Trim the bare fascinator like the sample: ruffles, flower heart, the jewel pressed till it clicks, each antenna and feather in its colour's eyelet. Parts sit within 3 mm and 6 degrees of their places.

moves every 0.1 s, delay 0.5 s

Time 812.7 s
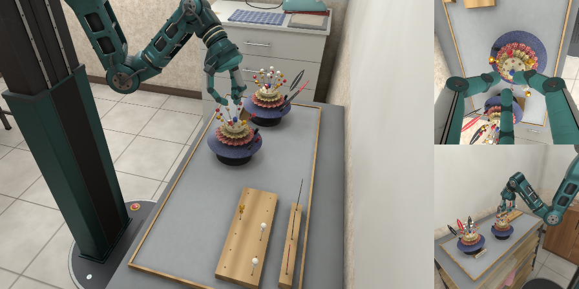C539 R510611437520598491439520577021t500481652i517510652m484509652e435600455

R511507446501506501500
R509509446501505501500
R507512447501504500500
R504515448500503500500
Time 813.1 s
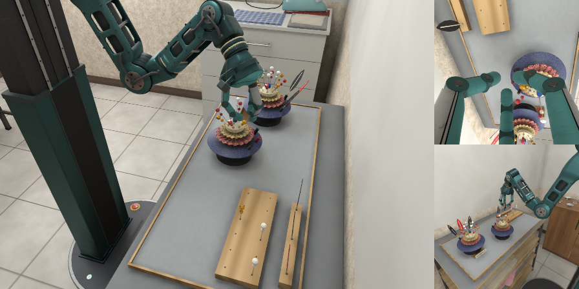C539 R519611416516598493449515585021t500481652i517510652m484509652e447596448

R501518449500503500500
R500522450
R499527453
R498534458499501500500
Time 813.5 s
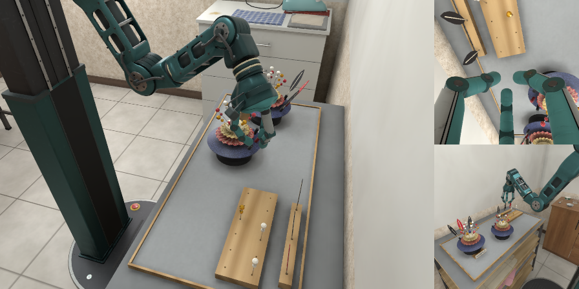C539 R523614394514599495456511589022t500481652i517510652m484509652e454592438

R498539465
R500539477
R502535488
R503528496
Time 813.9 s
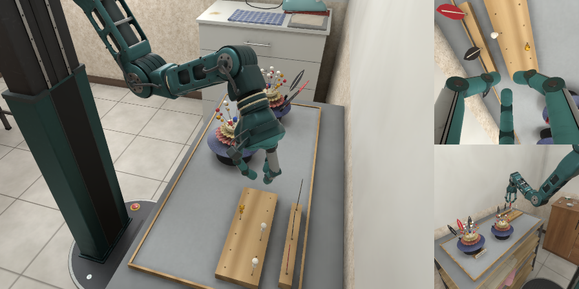C539 R523622373513599495459510590022t500481652i517510652m484509652e457588428

R502520499
R502510500
hold
hold
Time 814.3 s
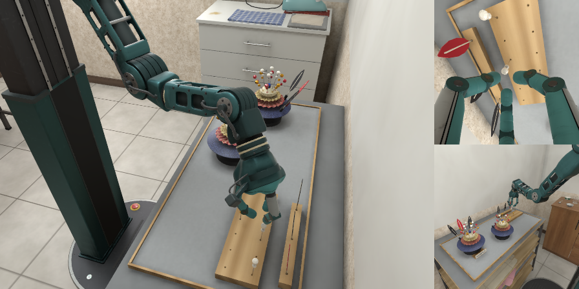C539 R523637360513599495459510591022t500481652i517510652m484509652e457585421

hold
R501500500t500504501i496498500m504497500
hold
Rt500505500i496497500m505497500
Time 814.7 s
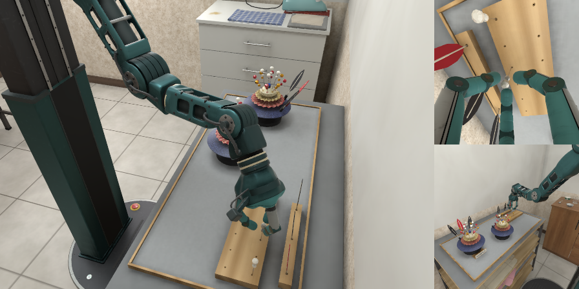C539 R523644359513599494459510591022t500481652i517510652m484509652e458584420

R501500500t500506500i495497500m505497500
Rt500506500m505497500
Rt500501499i499499499m502499499
Rt500504497i493496496m507496496
R500499500t500508495i488493493m511493493
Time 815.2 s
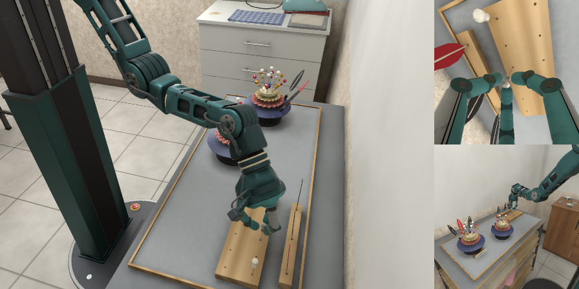C539 R524644359513599494459511591014t500485653i514508653m487507653e458584420

R500490499t500511494i486492491m514492491
R500480499
R498472503500499500500i487492492
R495468509501497501500
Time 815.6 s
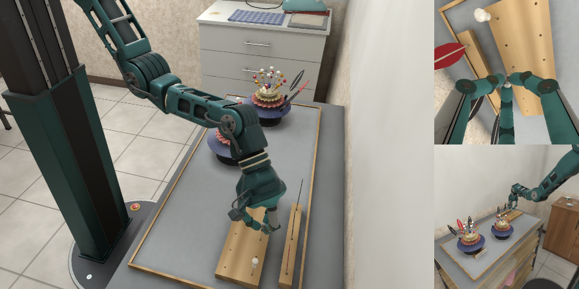C539 R524644359513599494459511591010t500487653i512507653m489506653e458584420

R489467522501495503500
R485468535501493504500
R483472544501491505500
R485475547502491506500
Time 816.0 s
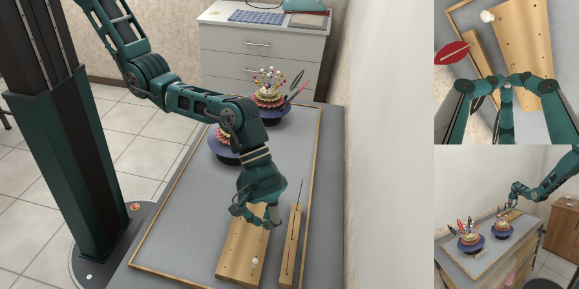C539 R524638359513599494459511591007t500489652i511506652m491505652e458584420

R487478550502491506500
R490479551502492505500
R493481552502493504500
R496482553502493504500
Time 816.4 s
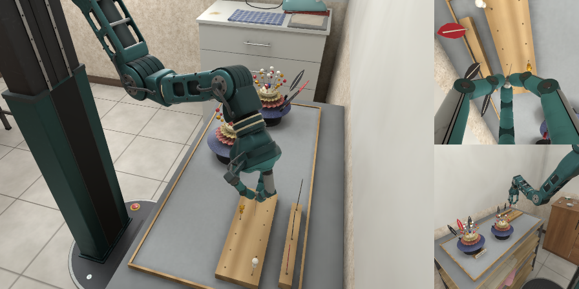C539 R519625369510599496452509587007t500489652i511506652m491505652e455587424

R499484554501494504500
R502485554501495504500
R504487555501496503500
R507488555501496503500
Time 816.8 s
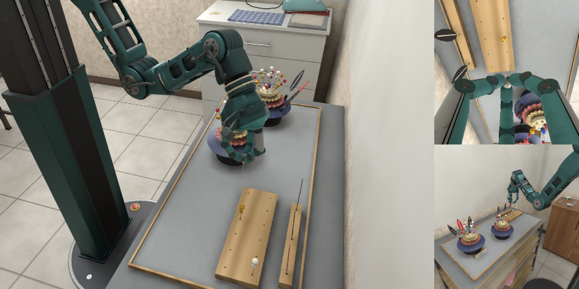C539 R514616389504600498441504581007t500489652i511506652m491505652e452592433

R510491555501497502500
R512495552
R512501545501499501500
R510506536
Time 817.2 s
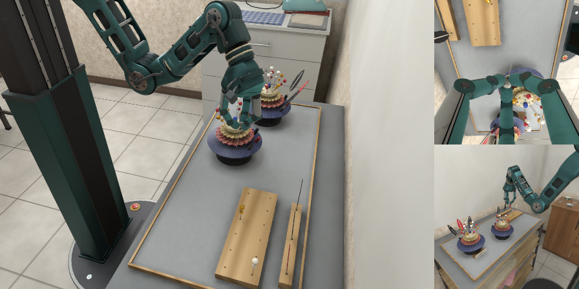C539 R514609411499600499435500576007t500489652i511506652m491505652e453593441

R506511522
R502513511
R499509503
R499504501
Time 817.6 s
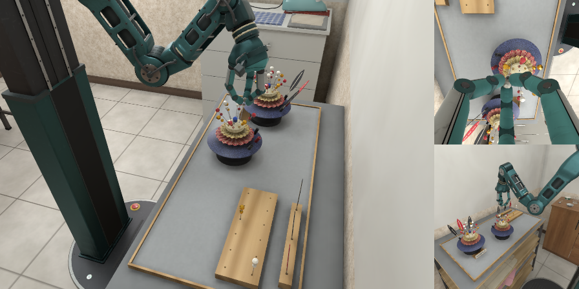C539 R518606433497600499432499574007t500489652i511506652m491505652e457592449

hold
hold
R500501500500500502500
R501503500501500504500
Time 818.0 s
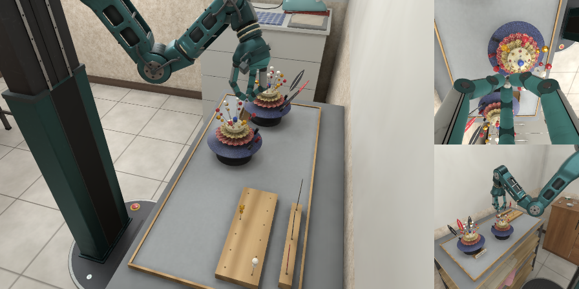C539 R520611441497600500432498573007t500489652i511506652m491505652e458592454

R501503500501500505500
R501504500501500505500
R500504501
R500504501
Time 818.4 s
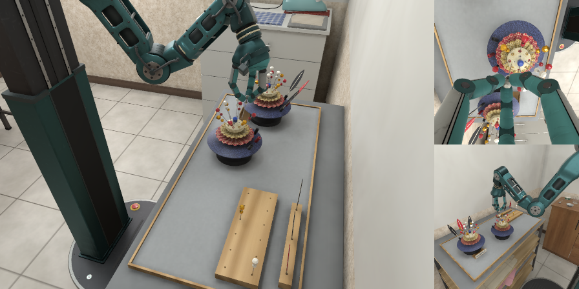C539 R520611442497600500432498573007t500489652i511506652m491505652e457592454

R499505501
R499505500
R498505500
R499504500
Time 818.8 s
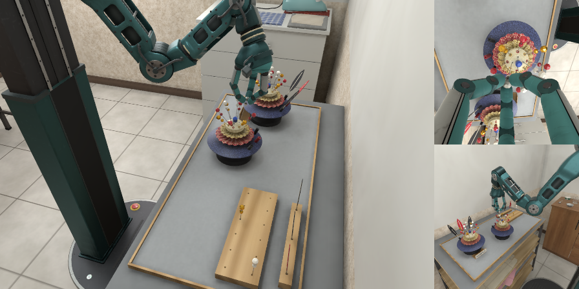C539 R520613442490599501432492573007t500489652i511506652m491505652e459591454

hold
hold
hold
hold
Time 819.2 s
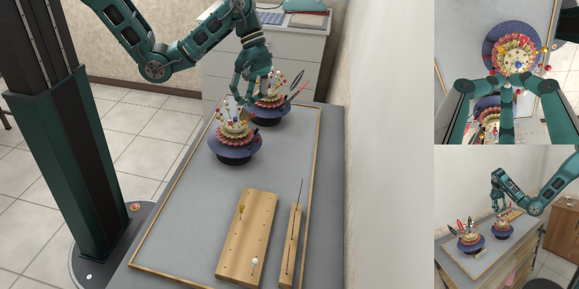C539 R520615442490599501432492573007t500489652i511506652m491505652e458592454

hold
R500500500
R500502500
R499504500
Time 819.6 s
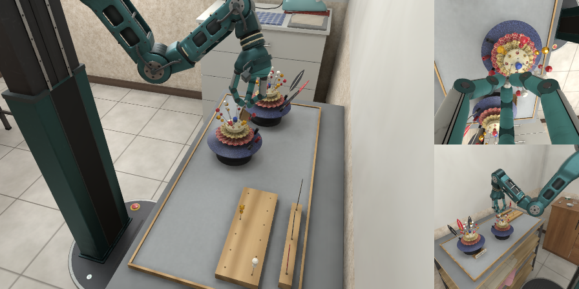C539 R519615442490599501432492573007t500489652i511506652m491505652e458592454

R498506501
R498507501
R498505500t500505498i493496497m507496497
R499503500t500499500i499500500m501500500
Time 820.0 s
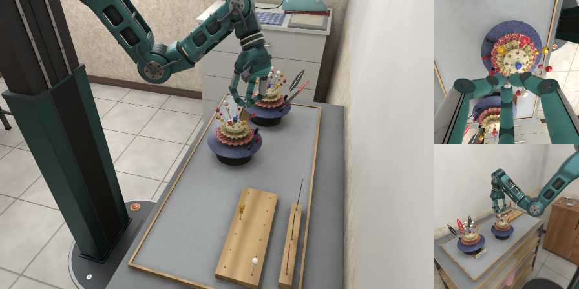C539 R519615442490599501432492573007t500489652i511506652m491505652e458592454

Ri501500500m499500500
Rt500499500i501501500m499501500
Rt500498499i502501499m498501499
hold
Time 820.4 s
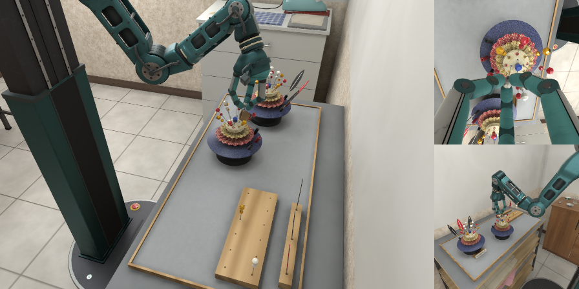C539 R519618442490599501432492573007t500489652i511506652m490505652e456593454

Rt500499500
Rm498501500
R501495500t500496501i503501501m496503501
R502488500
